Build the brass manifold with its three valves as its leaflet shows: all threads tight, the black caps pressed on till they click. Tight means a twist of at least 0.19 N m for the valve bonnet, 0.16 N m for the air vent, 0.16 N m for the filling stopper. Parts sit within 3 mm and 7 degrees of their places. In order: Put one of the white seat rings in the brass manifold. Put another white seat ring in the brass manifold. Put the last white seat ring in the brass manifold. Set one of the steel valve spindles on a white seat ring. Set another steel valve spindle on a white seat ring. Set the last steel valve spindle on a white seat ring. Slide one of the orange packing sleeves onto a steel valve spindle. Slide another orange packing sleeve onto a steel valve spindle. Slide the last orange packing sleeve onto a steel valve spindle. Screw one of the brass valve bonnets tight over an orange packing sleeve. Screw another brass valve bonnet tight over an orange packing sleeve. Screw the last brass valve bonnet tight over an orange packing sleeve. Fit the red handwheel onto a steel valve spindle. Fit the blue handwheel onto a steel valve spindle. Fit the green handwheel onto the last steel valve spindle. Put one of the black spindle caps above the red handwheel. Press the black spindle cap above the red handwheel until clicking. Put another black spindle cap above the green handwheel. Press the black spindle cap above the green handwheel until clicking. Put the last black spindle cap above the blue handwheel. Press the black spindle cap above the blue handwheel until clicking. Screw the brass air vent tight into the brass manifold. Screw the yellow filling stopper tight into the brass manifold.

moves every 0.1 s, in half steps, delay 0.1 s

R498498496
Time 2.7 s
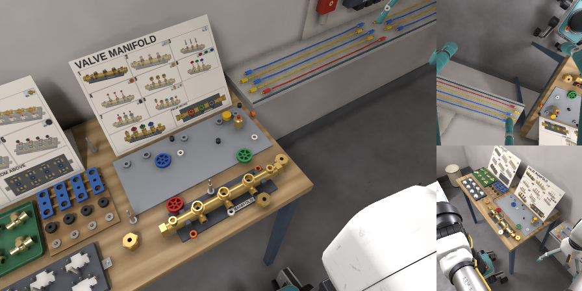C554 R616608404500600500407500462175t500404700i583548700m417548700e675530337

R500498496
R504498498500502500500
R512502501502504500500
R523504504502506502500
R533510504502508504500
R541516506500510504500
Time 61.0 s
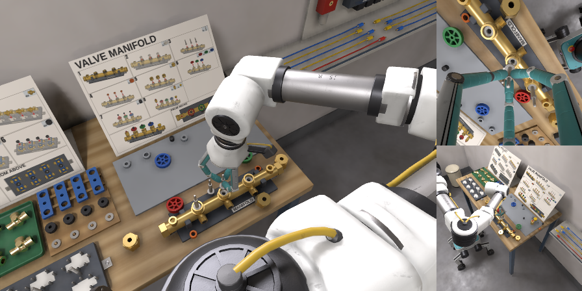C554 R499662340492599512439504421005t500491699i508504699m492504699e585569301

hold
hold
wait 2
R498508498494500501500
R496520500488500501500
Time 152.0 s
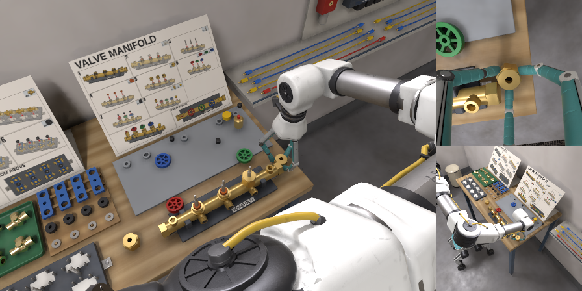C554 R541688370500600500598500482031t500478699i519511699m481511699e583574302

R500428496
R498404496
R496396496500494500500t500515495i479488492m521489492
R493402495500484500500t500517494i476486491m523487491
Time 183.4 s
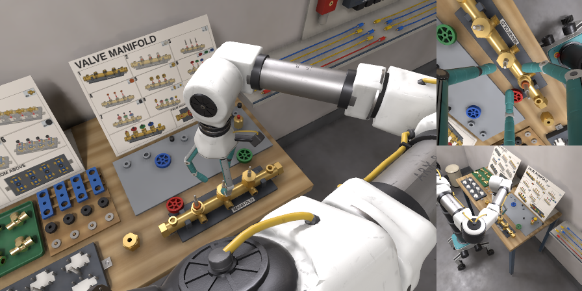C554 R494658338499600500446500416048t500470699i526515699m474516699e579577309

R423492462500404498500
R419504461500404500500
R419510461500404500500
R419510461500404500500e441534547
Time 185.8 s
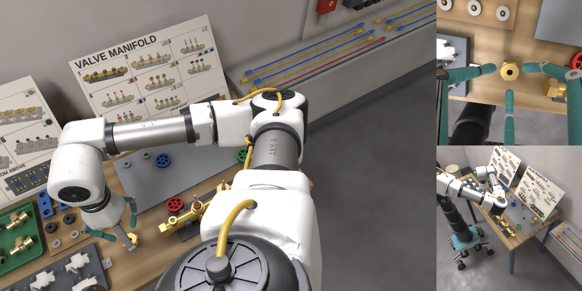C554 R439679312500600500599500516048t500470699i526515699m474516699e524605336

hold
R500506498
R500518498
R500530498
R500538496
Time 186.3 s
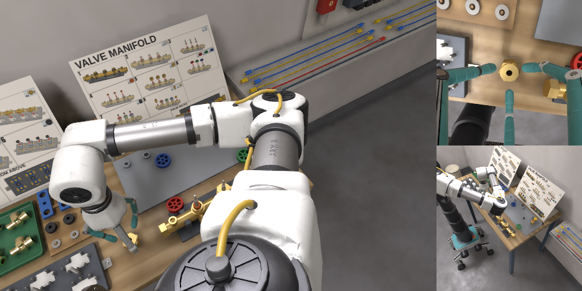C554 R439681312500600500599500516048t500470699i526515699m474516699e524605336

R498536496
R498530496t500502500i498499500m501499500
R498520498t500504500i496498500m503498500
R500512498t500504500
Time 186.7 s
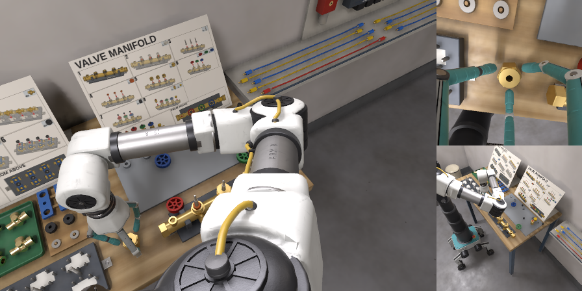C554 R439687312500600500599500516046t500471699i525514699m474515699e524607335

Rt500504500i496498500m503498500
Rt500504500i496498500m503498500
Rt500504500i496498500m503498500
R498498496t500504500i496498500m503498500
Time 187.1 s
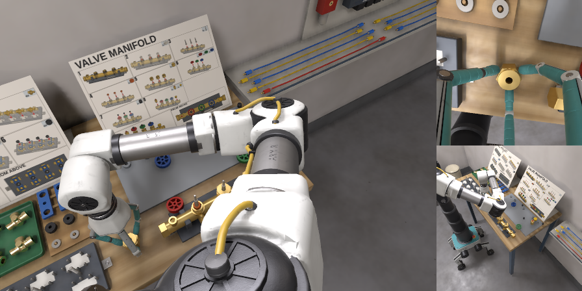C554 R439688312500600500599500516035t500476699i520512699m478513699e525608334

Rt500499500i501500500m503498500
Rt500503499i496497499m504498499
Rt500511497i485491495m513492496
Rt500515496i480489493m518489494
Rt500514496
Rm517490494
hold
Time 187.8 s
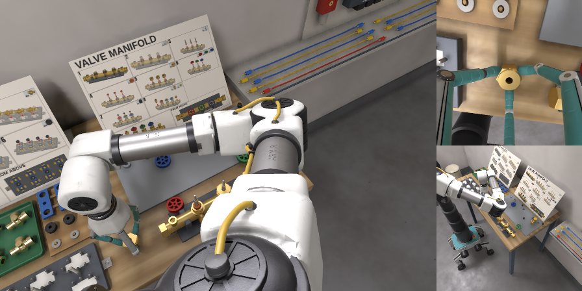C554 R439688311500600500599500516031t500479699i518511699m481511699e524608334

hold
R502482498
R504466500500498500500
R512446503500486500500
R521438508500470500500
R534436514500444500500t500514496i481489493m519489493
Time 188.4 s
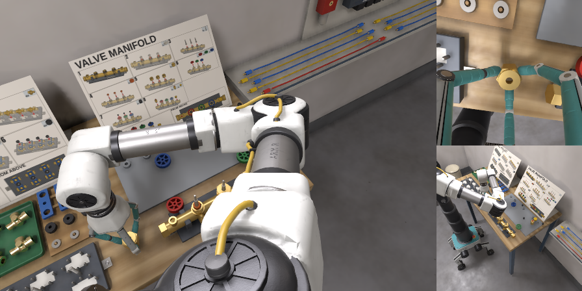C554 R440684312500600500598500518031t500479699i518511699m481511699e525606335

R544440517500424500500t500516495i478487492m521488492
R553446520500410500500t500518494i476486490m524486490
R557452522500402500500t500519494i475485490m525485490
R559456524500400498500
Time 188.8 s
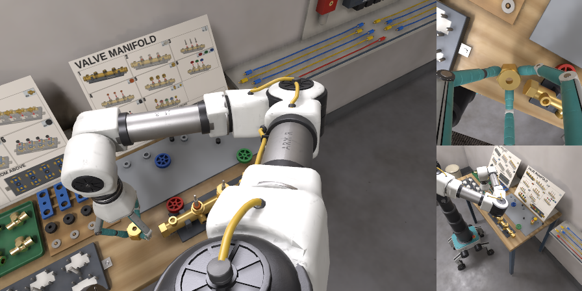C554 R446675315500600500586500551030t500479699i518511699m481511699e532598337

R559456524500400498500
R559456524500400500500
R559456524500400500500
R561456521500398500500
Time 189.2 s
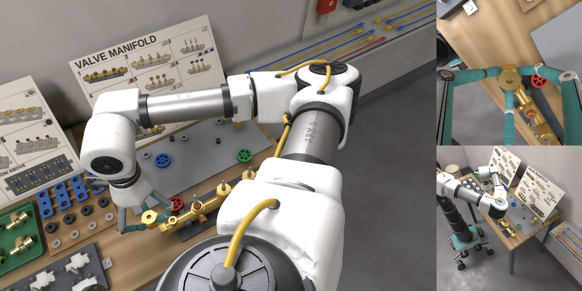C554 R456668319500600500546500589030t500479698i518511699m481511699e542589336

R559456524500398498500
R559456524500398498500
R559456524500398498500
R559456524500400500500
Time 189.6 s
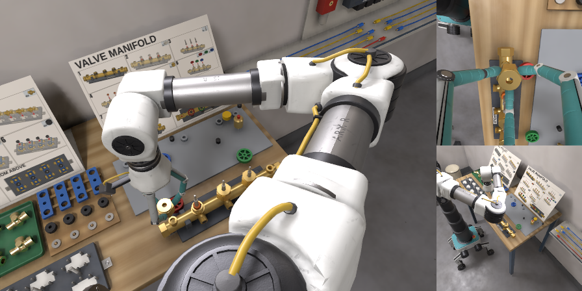C554 R466661323500600500492500600030t500479698i518511699m481511699e553581332

R561458523500402500500
R559462524500414500500
R557470522500428500500
R544490515500454498500
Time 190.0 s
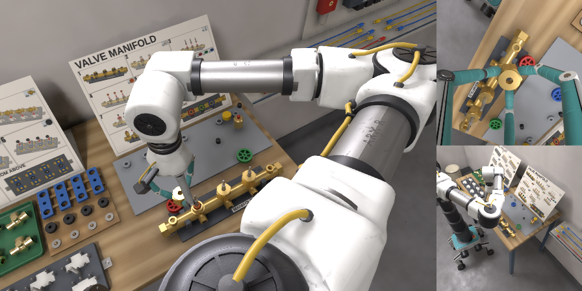C554 R476655327500600500442500582030t500479698i518511699m481511699e564575325

R529508509
R515514504500490498500
hold
hold
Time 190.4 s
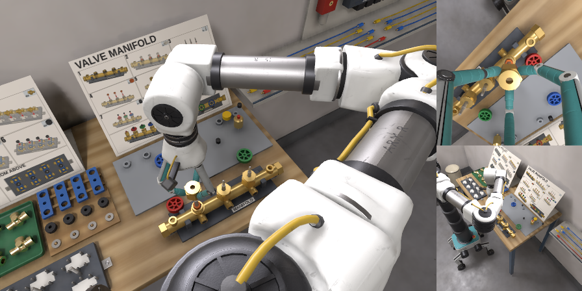C554 R482655330500600500427500568030t500479698i518511699m481511699e569573321

Ri474486489m525486490
hold
hold
R497508494502500502500
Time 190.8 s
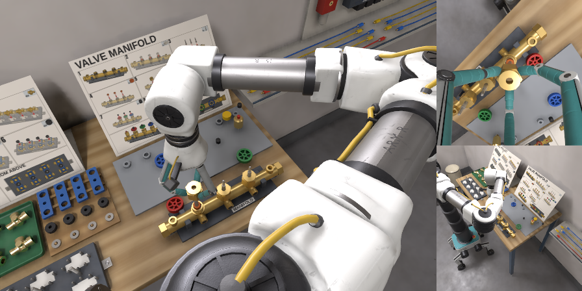C554 R482656330500600500427500568030t500479698i518511699m481512699e569573321

R497522494504500504500
R497540494e509502491
R498552496
R498556496
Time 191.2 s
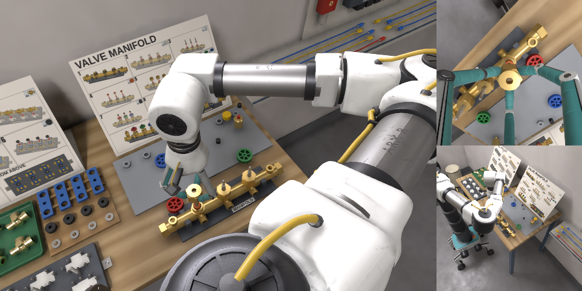C554 R482660330499600501427498568030t500479698i518511699m481512699e569574320

R498552498
R500542496
R500530496
R500524496
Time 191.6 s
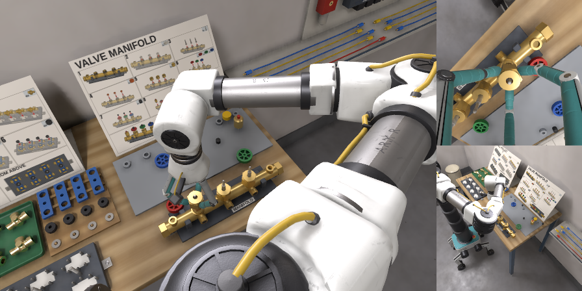C554 R482668330499600501427498568030t500479698i518511699m481512699e568576321

R500524498
R498524498
R498524498
R500522496
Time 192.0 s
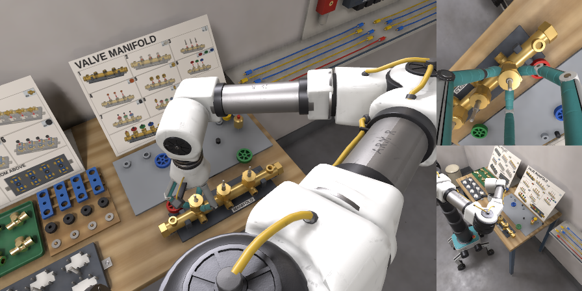C554 R482673330499600501427498568030t500479698i518511699m481512699e568578321

R500518496
hold
hold
hold
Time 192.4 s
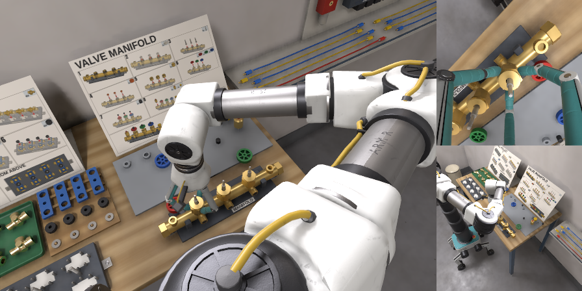C554 R482675330499600501427498568030t500479698i518511699m481512699e567579321

R498500498500544500500
R498500496500588500500
R498500496500624500500
R498500496500636500500
